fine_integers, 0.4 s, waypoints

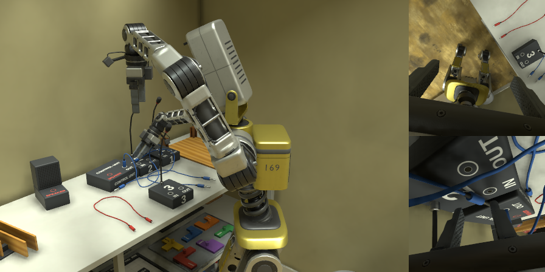R 472 -602 883, 58 35 -74, -52 86 0, 40. L 341 18 1322, 0 0 -100, 0 -100 0, 110. Base. Camera 121 1265 1688, 2 -93 -35, -100 -2 0
47190,-60185,88267,-6483,23303,2521,4044,34109,1796,132151,31411,-14,16,11000,0,0,0

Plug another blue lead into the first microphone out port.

47302,-60340,86378,-6471,23325,2475,4045,34096,1803,132154,31411,-12,9,11000,-1,3,0
